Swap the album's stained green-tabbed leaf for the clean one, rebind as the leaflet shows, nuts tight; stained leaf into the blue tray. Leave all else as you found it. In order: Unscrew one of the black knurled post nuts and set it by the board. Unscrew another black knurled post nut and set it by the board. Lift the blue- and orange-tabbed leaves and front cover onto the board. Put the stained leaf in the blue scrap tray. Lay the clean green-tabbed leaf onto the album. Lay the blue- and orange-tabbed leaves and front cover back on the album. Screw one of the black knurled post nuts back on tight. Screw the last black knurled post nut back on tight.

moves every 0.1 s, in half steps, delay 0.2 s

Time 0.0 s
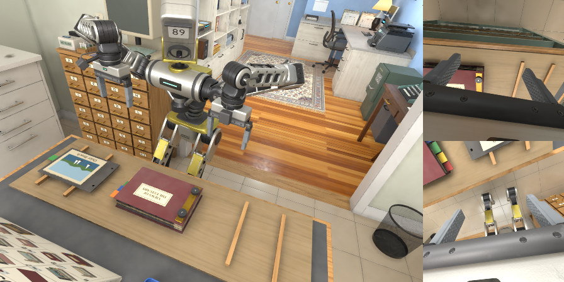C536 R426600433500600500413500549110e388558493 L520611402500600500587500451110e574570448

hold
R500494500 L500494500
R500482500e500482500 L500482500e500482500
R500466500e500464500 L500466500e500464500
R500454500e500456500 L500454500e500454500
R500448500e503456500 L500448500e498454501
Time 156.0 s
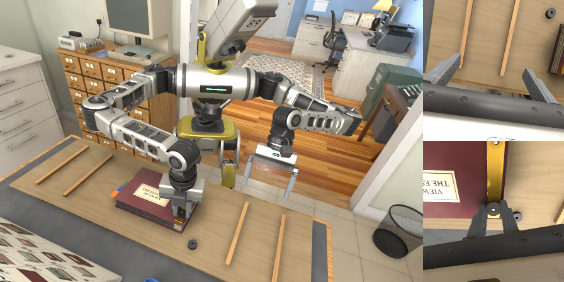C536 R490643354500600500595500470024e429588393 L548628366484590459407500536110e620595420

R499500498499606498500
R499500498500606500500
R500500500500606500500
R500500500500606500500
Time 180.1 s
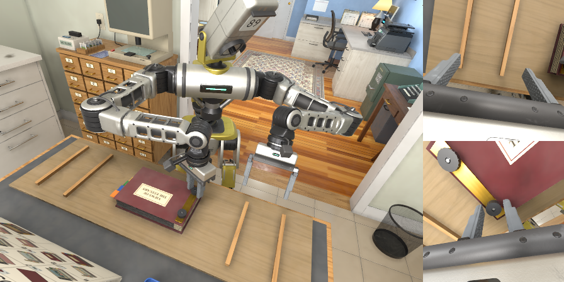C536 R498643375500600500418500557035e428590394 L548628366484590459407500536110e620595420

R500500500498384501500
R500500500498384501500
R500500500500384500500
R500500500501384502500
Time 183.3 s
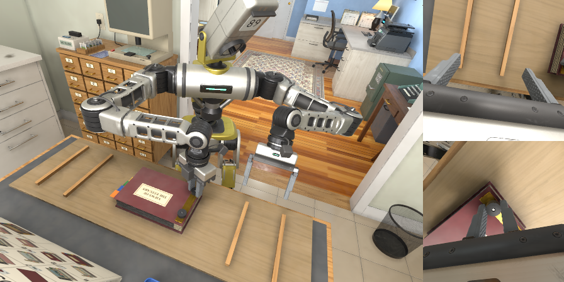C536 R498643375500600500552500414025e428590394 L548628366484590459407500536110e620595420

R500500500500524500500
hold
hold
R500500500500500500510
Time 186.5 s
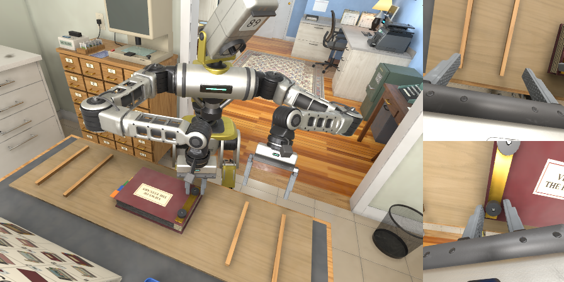C536 R498643375500600500404500474035e428590394 L548628366484590459407500536110e620595420

R500500500498384501500
R500500500500436500465
R500500500500528500500
R500500500500594500500
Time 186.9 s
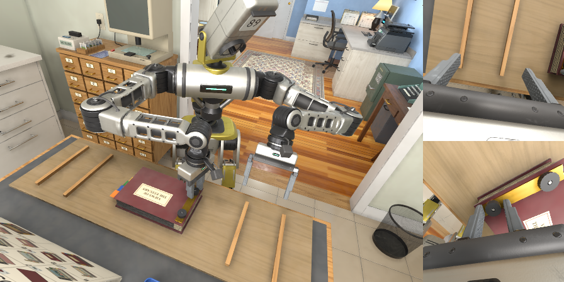C536 R498643375500600500445500416025e428590394 L548628366484590459407500536110e620595420

R500500500500614500500
R500500500500616500500
R500500500500618500500e502494499
R500500500500618500500
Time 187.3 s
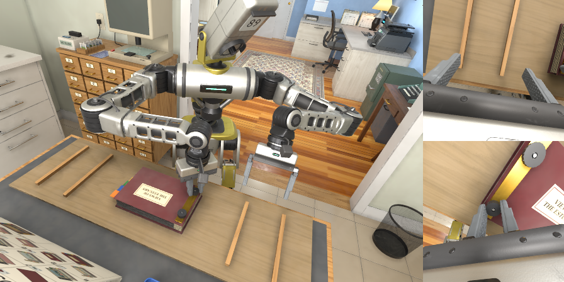C536 R498643375500600500402500478024e428590394 L548628366484590459407500536110e620595420

R500500500500616500500
R500500500500616500500
R500500500500616500500
R500500500500616500500
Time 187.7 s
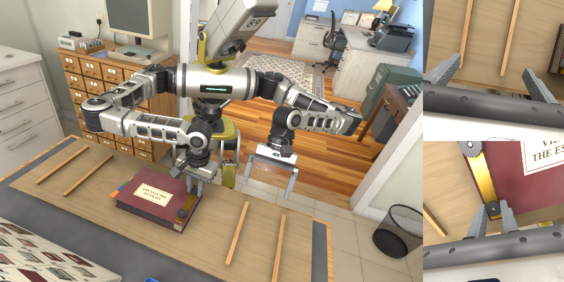C536 R498643375499600500421500562024e428590394 L548628366484590459407500536110e620595420

R500500500500616500500
R500500500499616498500
R500500500499616498500e500496500
R500500500500616500500
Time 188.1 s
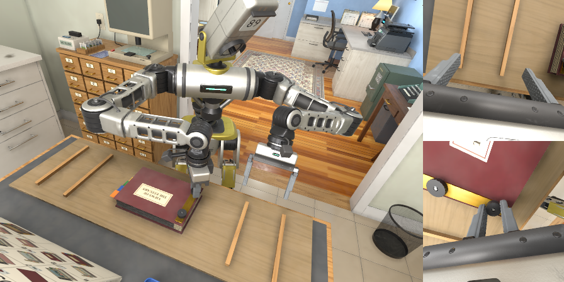C536 R498643375500600500497500600024e428590394 L548628366484590459407500536110e620595420

R500500500500616500500
R500500500500616500500
R500500500500616500500
R500500500500618500500
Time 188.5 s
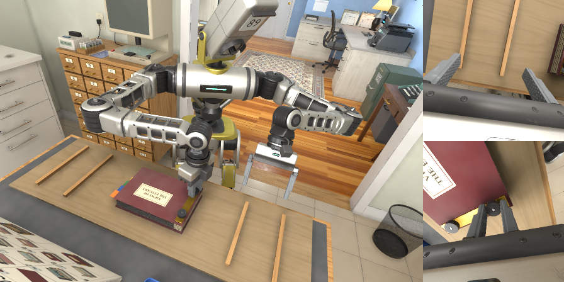C536 R498643375500600500575500567024e428590394 L548628366484590459407500536110e620595420

R500500500500618500500
R500500500500616500500e496496501
R500500500500616500500
R500500500500616500500
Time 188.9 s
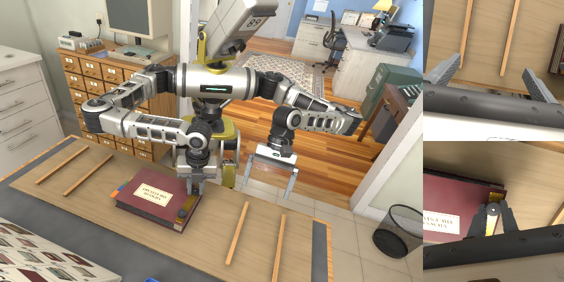C536 R498643375500600500599500485024e428590394 L548628366484590459407500536110e620595420

R500500500500616500500
R500500500500616500500
R500500500500616500500
R500500500500590500500
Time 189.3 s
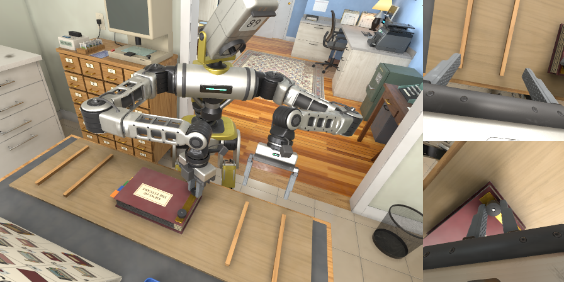C536 R498644375500600500552500414024e428591394 L548628366484590459407500536110e620595420

R500500500500544500500
hold
R500500500500502500500
hold
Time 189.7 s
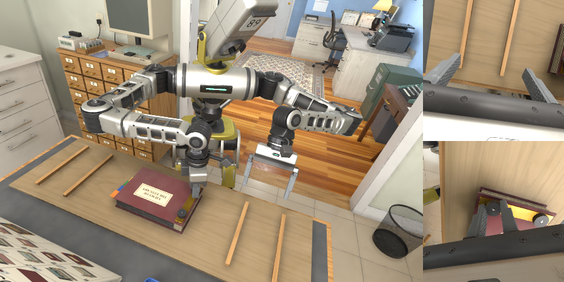C536 R498644375500600500514500401024e428591394 L548628366484590459407500536110e620595420

R500500500500502500511
hold
R500500500500474500500
R500500500500426500500
R500500500500394500500e502490499
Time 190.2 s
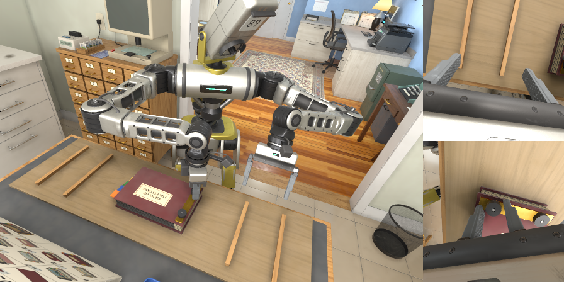C536 R498644375500600500515500401035e428591394 L548628366484590459407500536110e620595420

R500500500500384500500
R500498500500382500500
R500500500500382500500
R500500500500382500500
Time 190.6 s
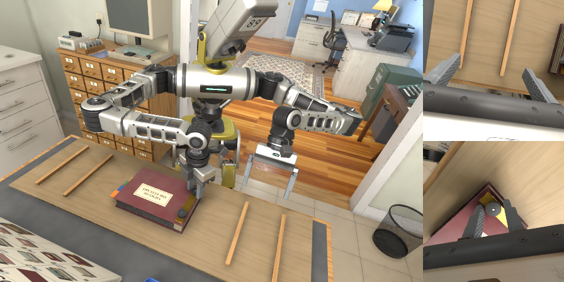C536 R498644375500600500580500440035e428590394 L548628366484590459407500536110e620595420

R500500500500384500500
R500498500500384500500
R500498500499382498500
R500500500499382498500
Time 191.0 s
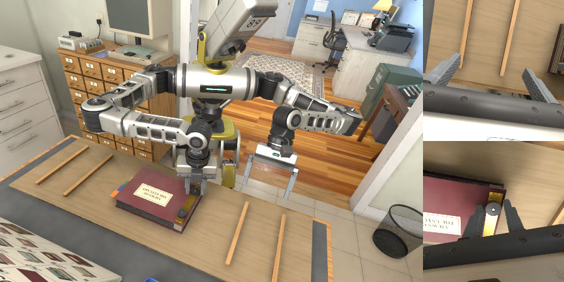C536 R498643375500600500597500524035e428590394 L548628366484590459407500536110e620595420

R500500500500382500500
R500500500500436500465
R500500500500530500500
R500500500500596500500e502492499
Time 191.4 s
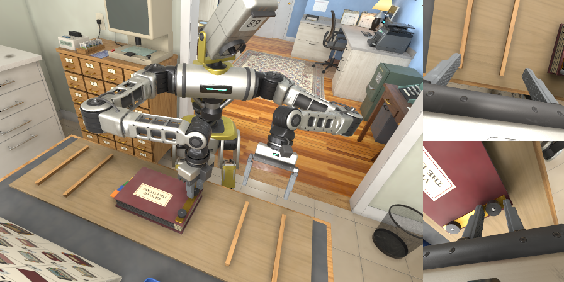C536 R498643375500600500547500589032e428590394 L548628366484590459407500536110e620595420

R500500500500616500500
R500500500500618500500
R500500500500620500500
R500500500500620500500
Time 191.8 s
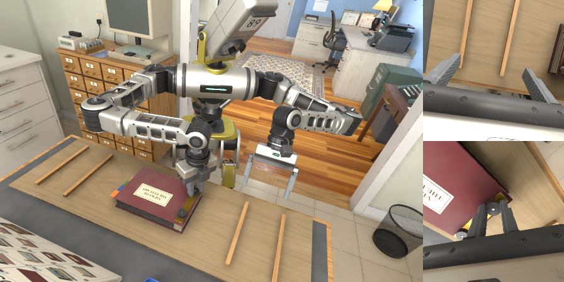C536 R498643375500600500591500541024e428590394 L548628366484590459407500536110e620595420

R500500500500618500500
R500500500500618500500
R500500500500620500500
R500500500499620498500
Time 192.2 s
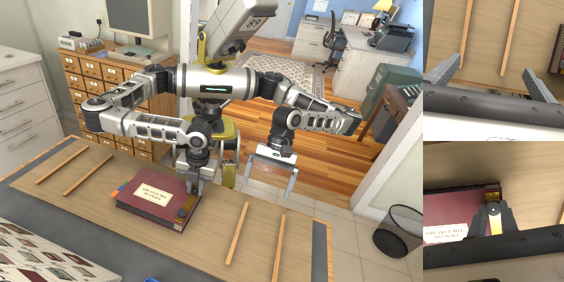C536 R498643375500600500589500455024e428590394 L548628366484590459407500536110e620595420

R500500500499620498500
R500500500502594499500e500498500
R500500500502548499500
hold
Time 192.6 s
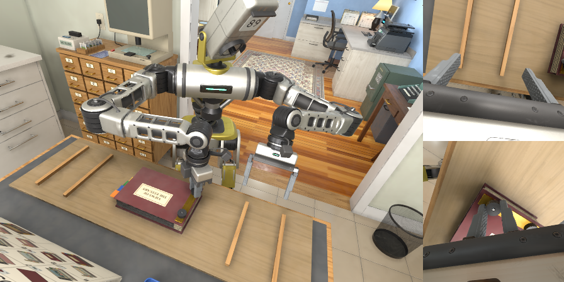C536 R498643375500600500525500403024e428590394 L548628366484590459407500536110e620595420

hold
hold
R500500500500504500510
R500500500500504500507
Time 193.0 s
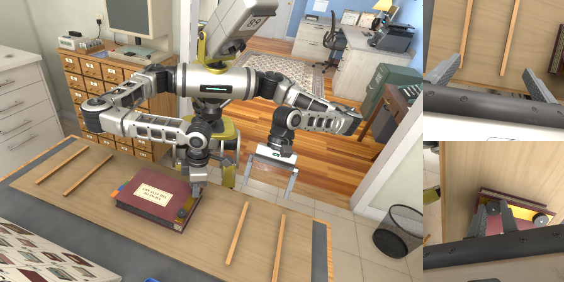C536 R498643375500600500514500401024e428590394 L548628366484590459407500536110e620595420

hold
hold
R500500500500476500500
R500500500500434500500
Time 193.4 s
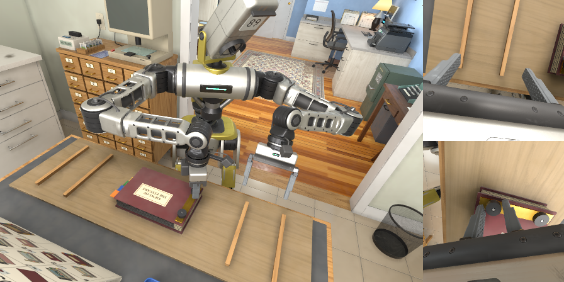C536 R498643375500600500512500401031e428590394 L548628366484590459407500536110e620595420

R500500500500404500500
R500500500500396500500
R500500500500394500500
R500500500500394500500
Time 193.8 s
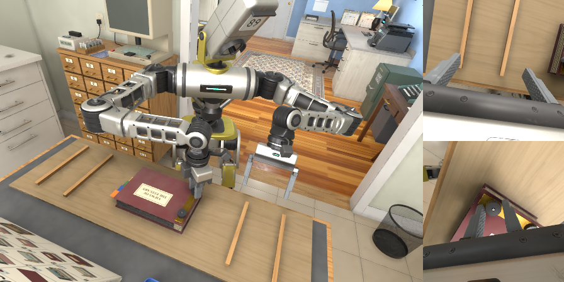C536 R498643375500600500560500420031e428590394 L548628366484590459407500536110e620595420

R500500500499394498500
R500500500499394498500
R500500500500396500500e502490499
R500500500498396501500
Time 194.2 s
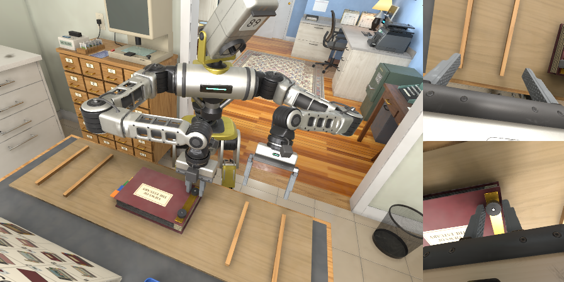C536 R498643375501600500599499488031e428591394 L548628366484590459407500536110e620595420

R500500500500394500500
R500500500500394500500
R500500500500394500500
R500500500500394500500
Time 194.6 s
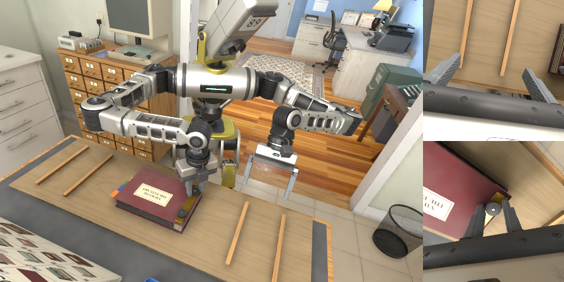C536 R498643375500600500578500562031e428590394 L548628366484590459407500536110e620595420

R500500500500394500500
R500500500500396500500
R500500500500396500500
R500500500500394500500
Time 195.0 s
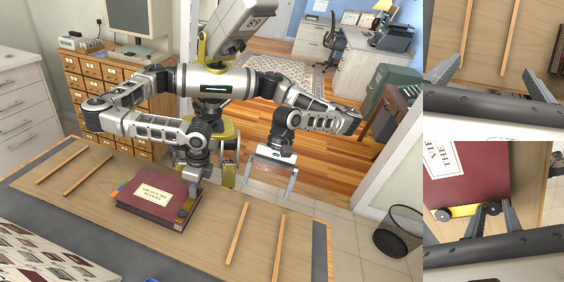C536 R498643375500600500510500599031e428590394 L548628366484590459407500536110e620595420

R500502500500418500500
R500504500500460500500
R500506500
R500508500
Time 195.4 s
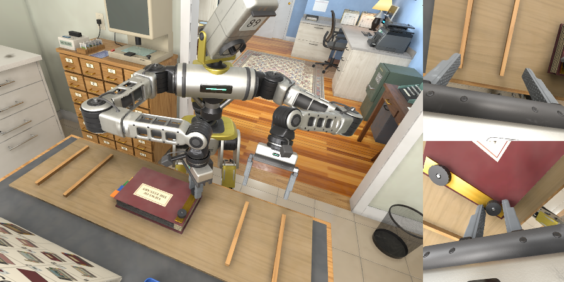C536 R498644375500600500447500585031e428590394 L548628366484590459407500536110e620595420

hold
hold
R500508500500502500469
hold
hold
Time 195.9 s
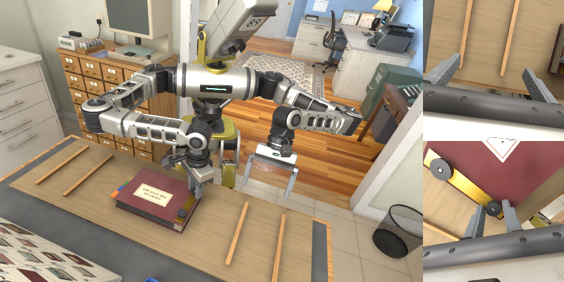C536 R498644375500600500446500584031e428591394 L548628366484590459407500536110e620595420

hold
R500508500500524500500
R500508500500564500500
R500508500500592500500
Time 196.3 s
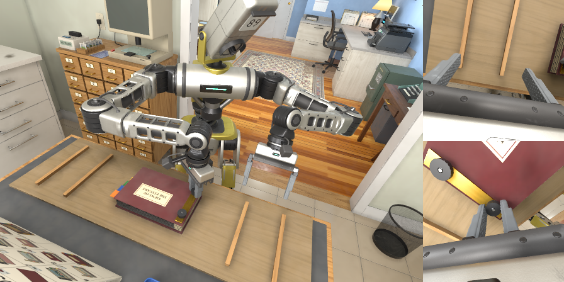C536 R498644375500600500451500587025e428591394 L548628366484590459407500536110e620595420

R500508500500602500500e500500500
R500508500500604500500e500498500
R500508500500604500500e500500500
R500508500500604500500
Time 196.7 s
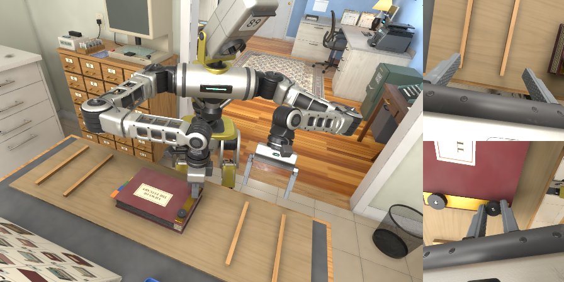C536 R498644375500600500519500598025e428590394 L548628366484590459407500536110e620595420

R500508500500602500500
R500508500500604500500
R500508500500604500500
R500508500500606500500
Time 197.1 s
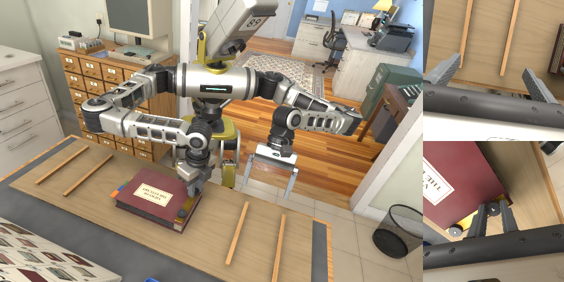C536 R498644375500600500580500560024e428590394 L548628366484590459407500536110e620595420

R502508499499606498500
R500508500500582500510
R500508500500542500505
hold
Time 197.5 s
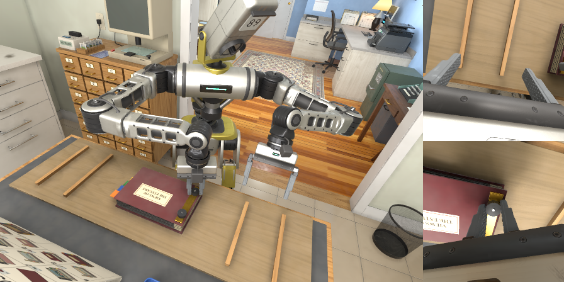C536 R498644375500600499600500495024e428591394 L548628366484590459407500536110e620595420

hold
hold
hold
R502504499500502500506
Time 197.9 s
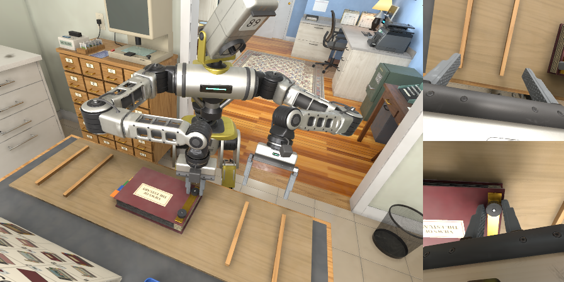C536 R498644375500600500599500490029e428591394 L548628366484590459407500536110e620595420

R502498499
R502496499
R500494500
hold
hold
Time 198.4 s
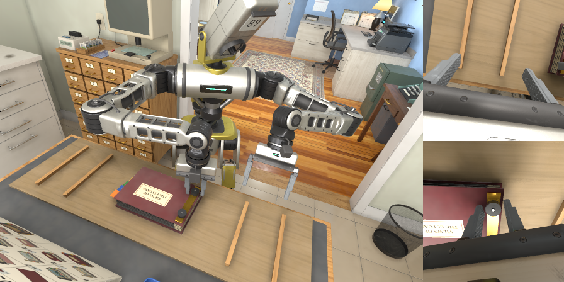C536 R498643375500600500599500489035e428591394 L548628366484590459407500536110e620595420

hold
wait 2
R500482500
R498460501
R494438508
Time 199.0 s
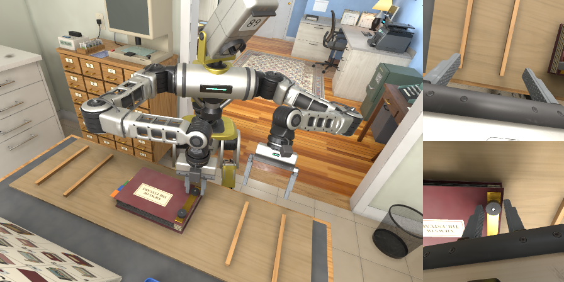C536 R498642375500600500599500489035e428590394 L548628366484590459407500536110e620595420

R487428521500500500540
R468436550502500499540
R449454576502500499540e442474530
R439468589500500500536
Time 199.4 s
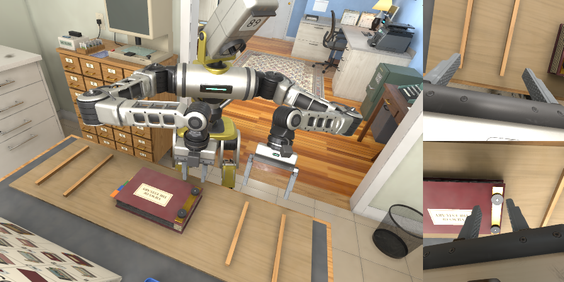C536 R494628381501600500599499489075e424584396 L548628366484590459407500536110e620595420

R437474593501500502500
R439476592
R444480583
R458486563
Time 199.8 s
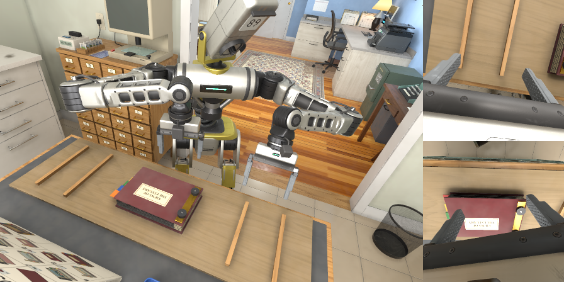C536 R481621400500600499599499489110e410580404 L548628366484590459407500536110e620595420

R473490540
R487496519
hold
hold
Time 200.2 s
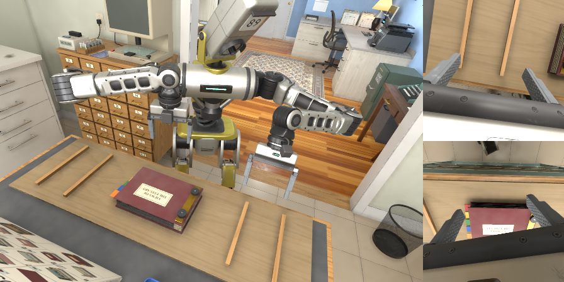C536 R474619410500600499599500489110e404579410 L548628366484590459407500536110e620595420

hold
hold
hold
hold
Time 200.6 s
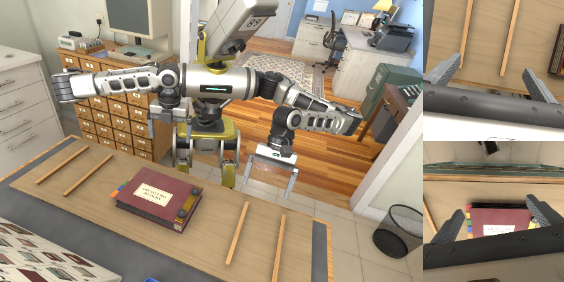C536 R474619410500600500599500489110e404579410 L548628366484590459407500536110e620595420

hold
hold
hold
hold
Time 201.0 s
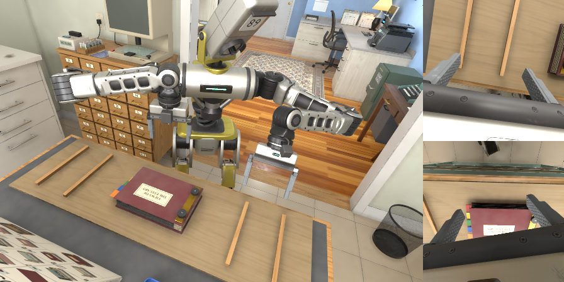C536 R474619410500600500599500489110e404579410 L548628366484590459407500536110e620595420

done
